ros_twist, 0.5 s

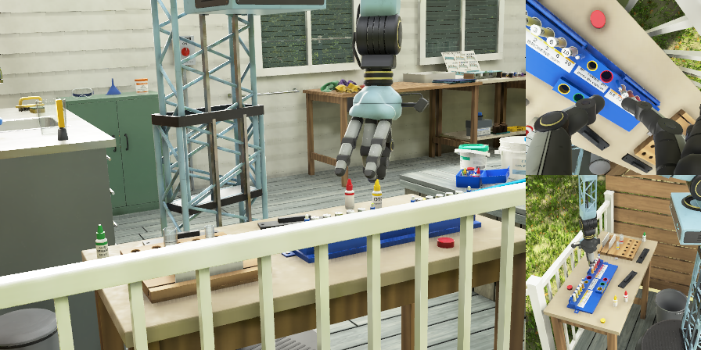R 604 -116 159, 2 -8 -100, 31 -95 9, 25, tips 0 -25 176, 30 124 157, 0 23 178, -30 125 157. Camera 1372 -1141 432, -72 66 -21, 68 73 -5

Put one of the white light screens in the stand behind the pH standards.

twist: {linear: {x: -0.062, y: -0.183, z: -0.011}, angular: {x: -0.03, y: 0.00, z: -1.33}}
gripper: {position: 0.025}
thumb: {thumb_x: 0.000, thumb_y: 0.000, thumb_z: 0.000}
index: {index_x: 0.000, index_y: 0.000, index_z: 0.000}
middle: {middle_x: 0.000, middle_y: 0.000, middle_z: 0.000}
ring: {ring_x: 0.000, ring_y: 0.000, ring_z: 0.000}
